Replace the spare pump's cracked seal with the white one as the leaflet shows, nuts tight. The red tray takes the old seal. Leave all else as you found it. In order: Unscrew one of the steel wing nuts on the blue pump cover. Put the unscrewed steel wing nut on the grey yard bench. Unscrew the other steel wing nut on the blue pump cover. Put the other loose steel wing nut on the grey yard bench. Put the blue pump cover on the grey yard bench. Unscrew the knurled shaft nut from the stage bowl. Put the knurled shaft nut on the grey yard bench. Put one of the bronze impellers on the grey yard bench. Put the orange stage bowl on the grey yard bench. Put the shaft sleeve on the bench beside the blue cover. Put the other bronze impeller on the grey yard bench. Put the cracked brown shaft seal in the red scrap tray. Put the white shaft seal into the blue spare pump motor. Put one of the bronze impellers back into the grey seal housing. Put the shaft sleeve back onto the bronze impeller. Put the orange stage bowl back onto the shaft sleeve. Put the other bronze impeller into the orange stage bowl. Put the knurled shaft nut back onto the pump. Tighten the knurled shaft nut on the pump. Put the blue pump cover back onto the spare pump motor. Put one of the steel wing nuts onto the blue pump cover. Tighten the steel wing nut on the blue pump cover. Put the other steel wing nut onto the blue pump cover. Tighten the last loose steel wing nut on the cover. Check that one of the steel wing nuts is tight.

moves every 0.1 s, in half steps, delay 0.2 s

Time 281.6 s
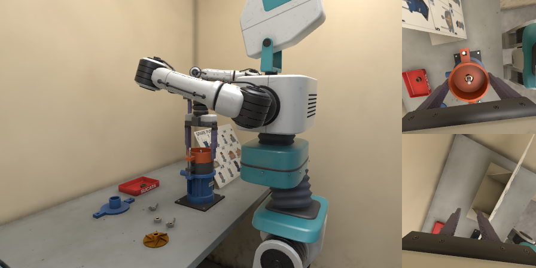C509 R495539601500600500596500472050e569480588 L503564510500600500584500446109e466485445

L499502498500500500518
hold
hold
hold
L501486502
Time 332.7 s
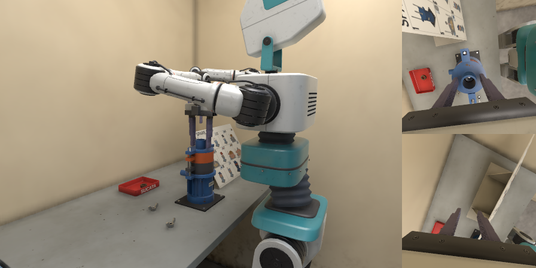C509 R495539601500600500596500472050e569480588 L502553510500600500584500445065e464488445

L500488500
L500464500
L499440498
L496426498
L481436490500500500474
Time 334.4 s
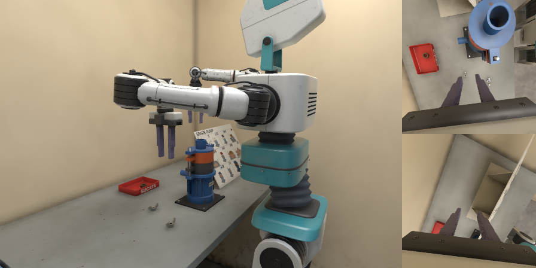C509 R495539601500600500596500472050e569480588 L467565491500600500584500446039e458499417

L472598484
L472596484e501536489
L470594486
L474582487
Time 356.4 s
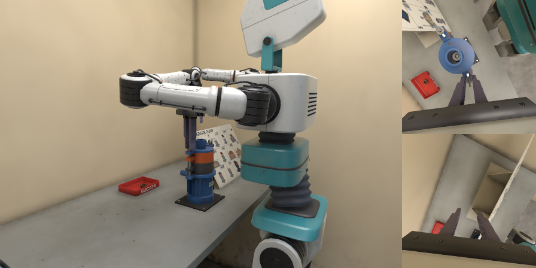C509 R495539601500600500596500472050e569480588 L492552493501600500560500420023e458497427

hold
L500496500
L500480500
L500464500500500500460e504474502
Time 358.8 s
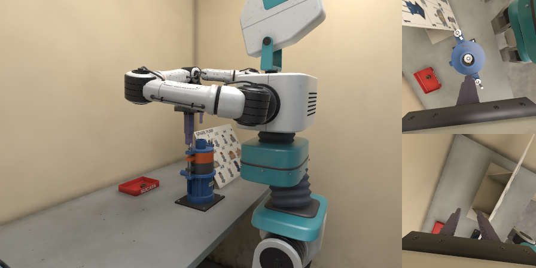C509 R495539601500600500596500472050e569480588 L495549500499600499571500429000e460493435

L501500432500490497500
L466500440499490498500
L442500464499490498500
L432502496500490500500
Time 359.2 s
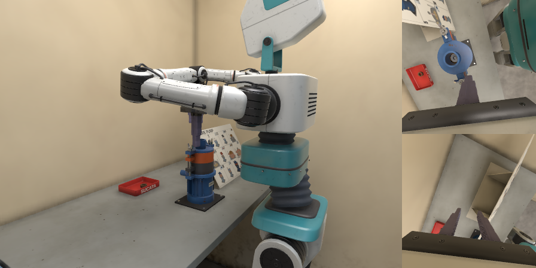C509 R495539601500600500596500472050e569480588 L496549488500600500576500435000e459493423

L441502532498490501500
L460500558498490501500
L497500569498490501500
L532500562501490502500
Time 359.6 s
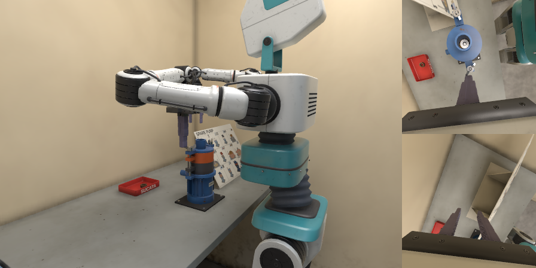C509 R495539600500600500596500472050e569480588 L484549492501600500580499441000e458495423

L558500536503490503500
L568500504501490502500
L559502468502490499500
L538500443502490499500
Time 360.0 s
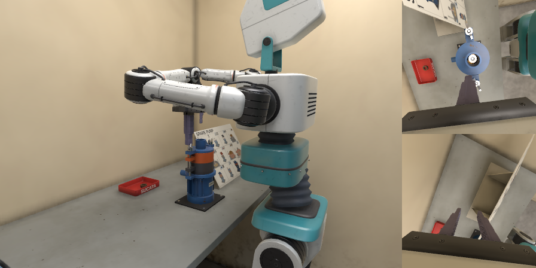C509 R495539601500600500596500472050e569480588 L496549500499600500585500448000e460493435

L504500432500490500500
L469500437499490498500e491502429
L443502462497490497500e494504435
L431500494499490498500
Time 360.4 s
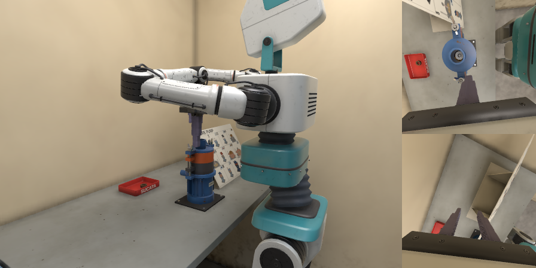C509 R495539601500600500596500472050e569480588 L496549488499600500589501454000e459493424

L440500531498490501500
L459502557498490501500
L496502568498490501500
L531500563501490502500
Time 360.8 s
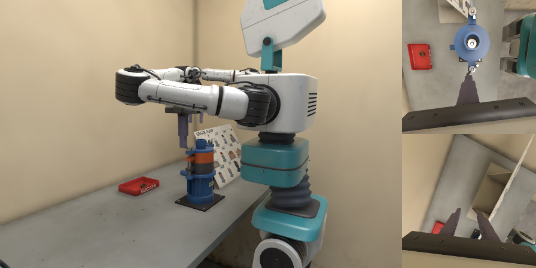C509 R495539600500600500596500472050e569480588 L484549492501600499592499460000e458494423

L554500538503490503500
L569500506501490502500
L561500471502490499500
L541500446502490499500
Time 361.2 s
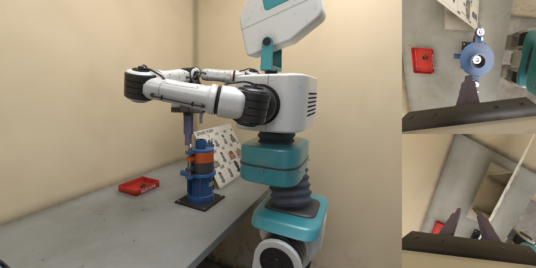C509 R495539601500600500596500472050e569480588 L496549500499600499595501468000e460492435

L502500436500490500500
L472498443499490498500
L474488465
L485476491499498498540
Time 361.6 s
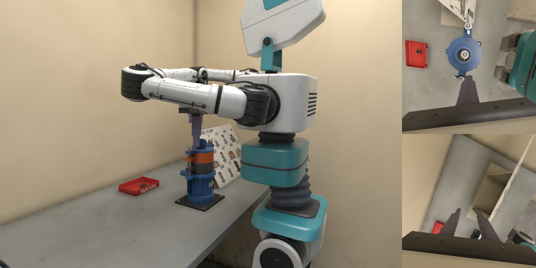C509 R495539601500600500596500472050e569480588 L496549489499600500597501475000e459492425

L485480525
L479494543
L483502532
hold
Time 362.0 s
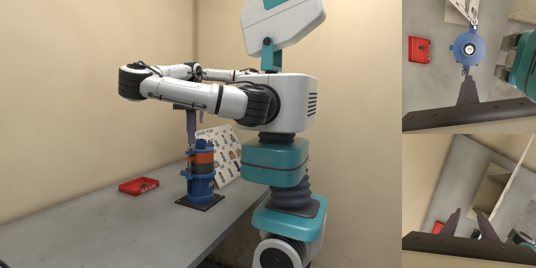C509 R495539601500600500596500472050e569480588 L492546492500600500597500476000e459491426

hold
hold
hold
hold
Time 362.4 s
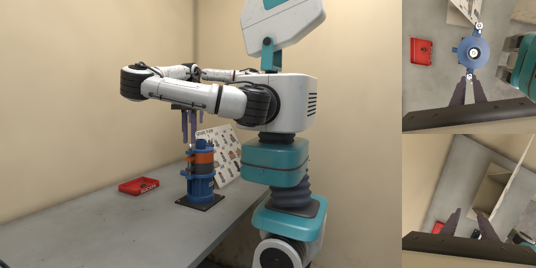C509 R495539601500600500596500472050e569480588 L492546493500600500597500476040e459492427

hold
L500510500
L500520500
L502524499
L500520500
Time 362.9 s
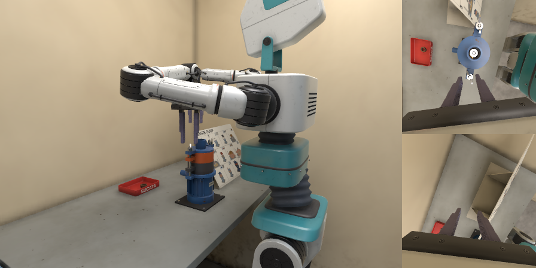C509 R495539601500600500596500472050e569480588 L492548493500600500597500476040e459493427

L500514500
L500510500500500500460
L500506500
L500504500
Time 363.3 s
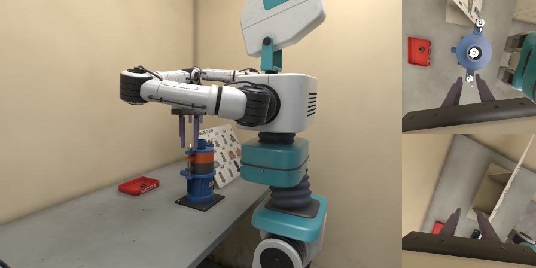C509 R495539601500600500596500472050e569480588 L492551493500600500597500476040e459494427

hold
hold
hold
hold
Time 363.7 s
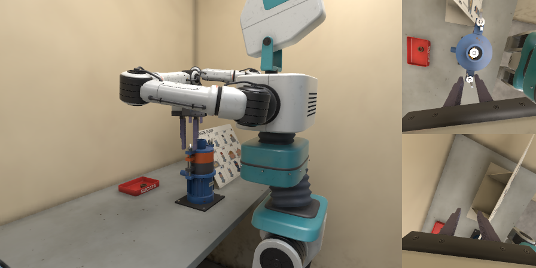C509 R495539601500600500596500472050e569480588 L492552493500600499597499475019e459495427

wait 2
L496500501501528502500
L496500501501556502500e500502500
L496500501501566502500
L496500501500566500500
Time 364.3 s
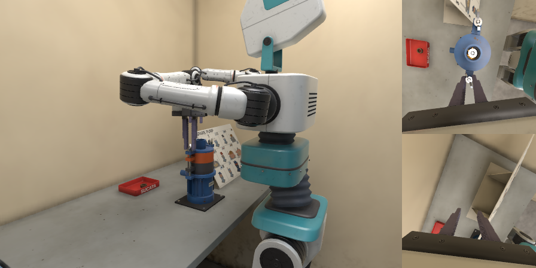C509 R495539601500600500596500472050e569480588 L492552493500600500590500456018e459495427

L496500501500568500500
L496500501501568502500
L496500501501568502500
L496500501501566502500
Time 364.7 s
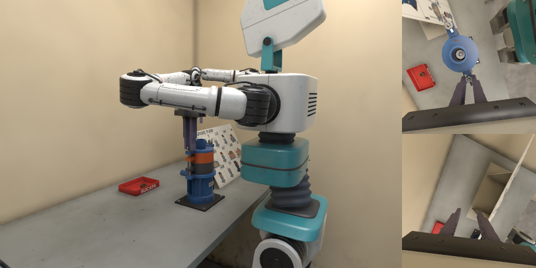C509 R495539601500600500596500472050e569480588 L492552493501600500563500423018e458497427

L496500501498542501500
L496500501498516501500
hold
L496500501501504502500
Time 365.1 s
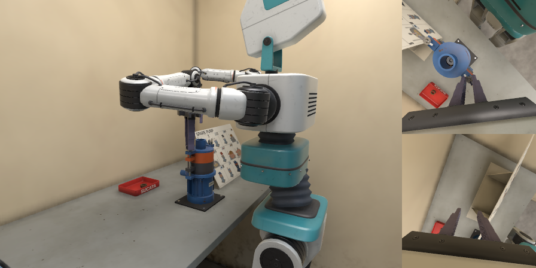C509 R495539601500600500596500472050e569480588 L492552493500600500533499406018e458498428

hold
L496500501501504502521
hold
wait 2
L498500501
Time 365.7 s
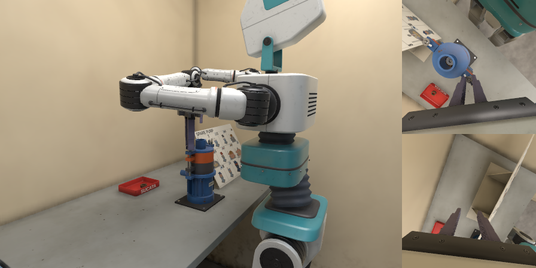C509 R495539601500600500596500472050e569480588 L492552493500600500532500405029e458498427

hold
L503496500
L500474500
L500450500e507452499
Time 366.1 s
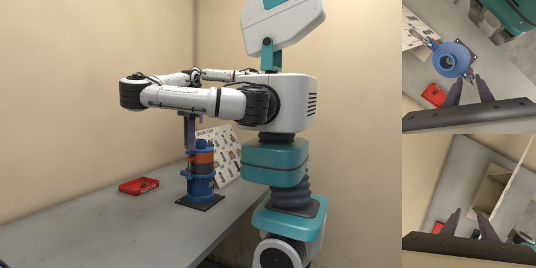C509 R495539601500600500596500472050e569480588 L492552493500600500531500405039e458498427

L505436506500496500500e513432503
L510436515500490500500e513444513
L520458530499482498500
L530482546499472498500
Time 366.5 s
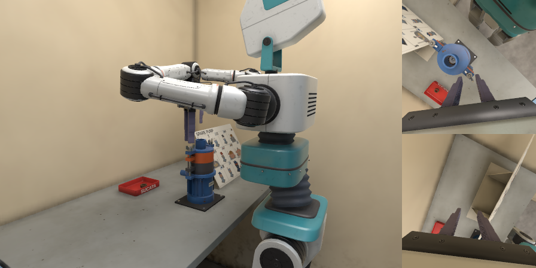C509 R495539601500600500596500472050e569480588 L493540495499600500534501406039e460487429

L536496556500466500500
L538500559501464502500
L539500561501462502500
L539500561500462500500
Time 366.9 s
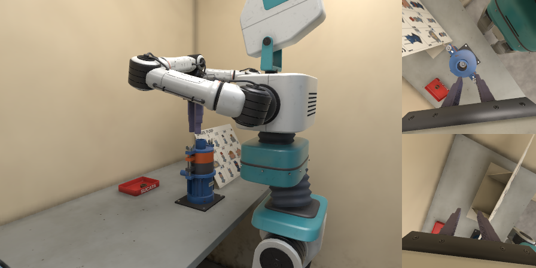C509 R495539601500600500596500472050e569480588 L499537505500600500552500415039e465483442

L539500561502462499500
L538502559503464500500
L535508552503468500500
L527518543502474499500
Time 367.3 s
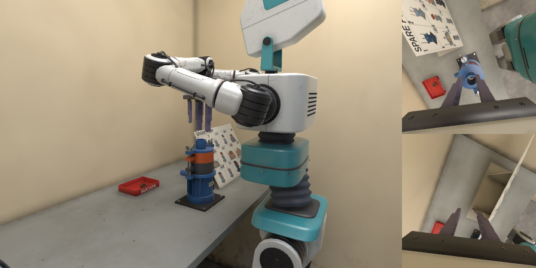C509 R495539601500600500596500472050e569480588 L507537518500600499575500434039e472480455

L517540527502484499500
L509560514501492502500
L504558505
L500540500
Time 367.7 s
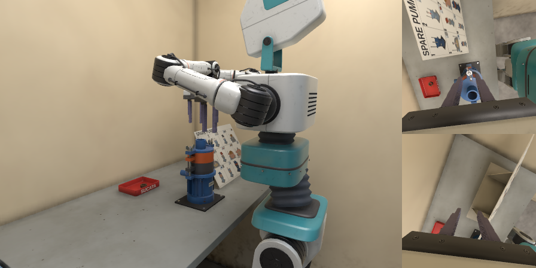C509 R495539601500600500596500472050e569480588 L512544526500600499585500447039e475483462

L500522500
L498512501502500499460
L500506500
L499504498
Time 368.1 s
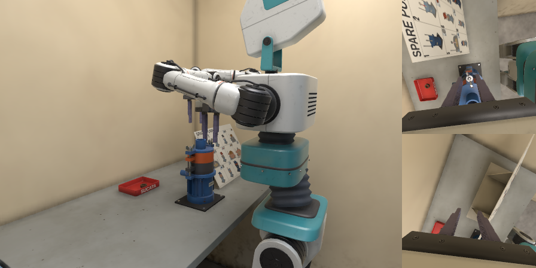C509 R495539601500600500596500472050e569480588 L513551526499600500585500448039e474486462

hold
L500500500
hold
hold
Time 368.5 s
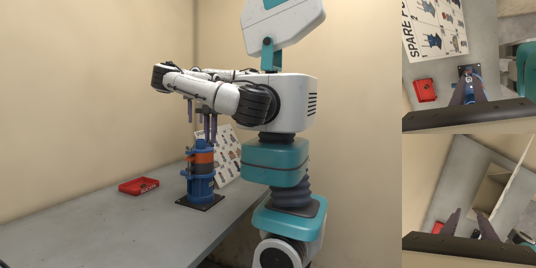C509 R495539601500600500596500472050e569480588 L513552526500600500585500447019e474486462

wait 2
L497500503500528500500
L497500503500558500500
L496500501498570501500
L496500501500568503500
L497500503501544502500
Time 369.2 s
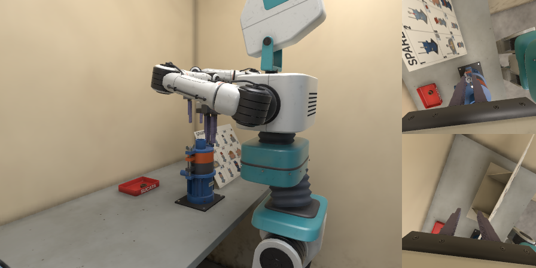C509 R495539601500600500596500472050e569480588 L513552526500600500563499422018e474488462

L497500503500518500500
hold
hold
L498500501501504502521
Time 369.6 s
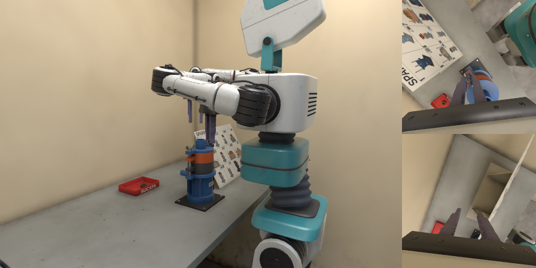C509 R495539600500600500596500472050e569480588 L513552526500600500548499412018e474489462

hold
hold
hold
L498500501500502500500
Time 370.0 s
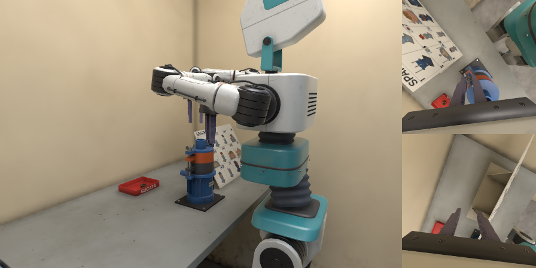C509 R495539601500600500596500472050e569480588 L513552526500600500547500412020e474489462

hold
L500496500
L500474500
L499452498
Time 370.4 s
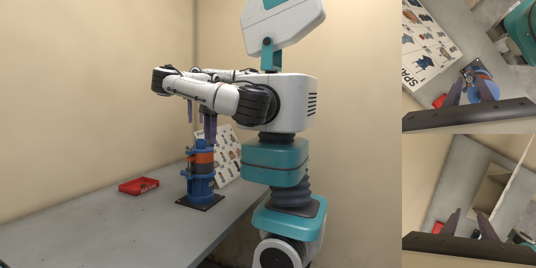C509 R495539601500600500596500472050e569480588 L513552526500600500547500412039e474489462

L494438489
L485434476e495464475
L468454451e478472451
L453478430
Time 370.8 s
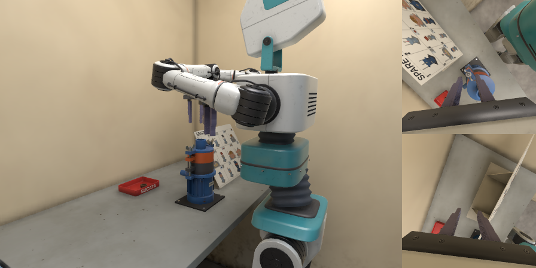C509 R495539601500600500596500472050e569480588 L511540524500600500547500412039e474482459

L445492416
L444496412
L444498412
L442498410
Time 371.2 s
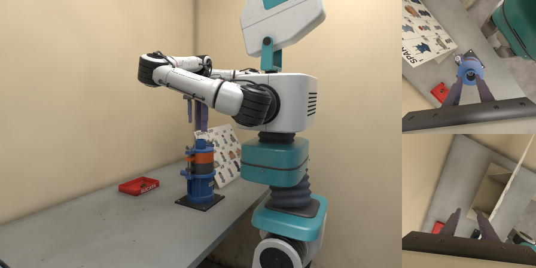C509 R495539601500600500596500472050e569480588 L500536507500600501547501412039e465482441

L442496410
L444496412
L442498410e496510397
L442498410e510496392
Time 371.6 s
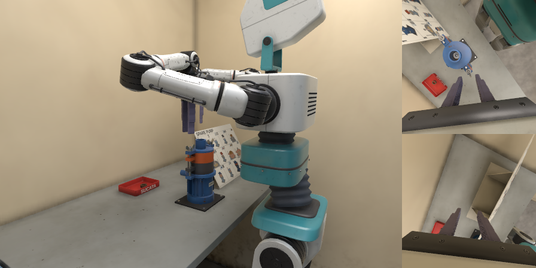C509 R495539601500600500596500472050e569480588 L486536485500600501547501411039e460486419

L444496412e516498396
L447496416
L456498433
L469498453
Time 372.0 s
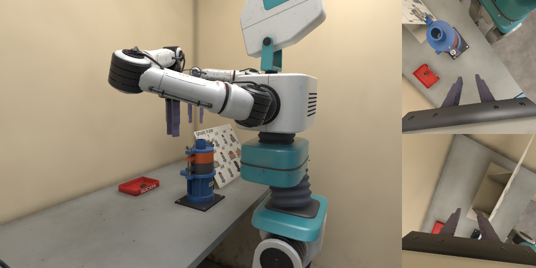C509 R495539601500600500596500472050e569480588 L474535466500600501547501411039e463487396

L483498475
hold
L500500500
hold
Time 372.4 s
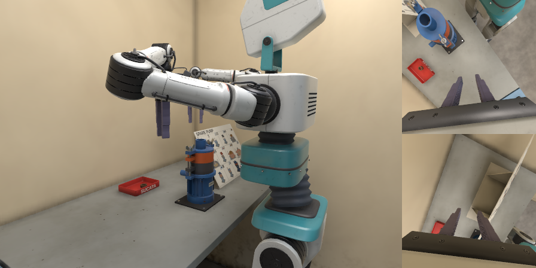C509 R495539601500600500596500472050e569480588 L471535461500600500546500411039e465489390

hold
hold
hold
hold
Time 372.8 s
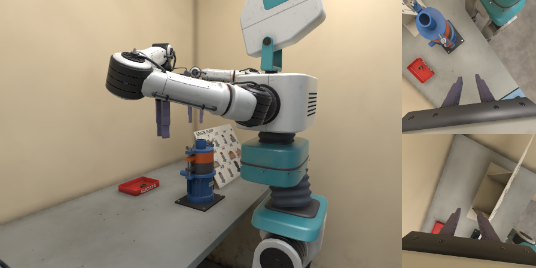C509 R495539601500600500596500472050e569480588 L471535461500600500547500411039e464489390

hold
hold
hold
hold
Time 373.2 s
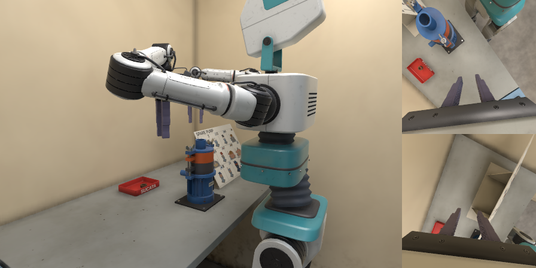C509 R495539601500600500596500472050e569480588 L471535461500600500547500411039e464489390

done
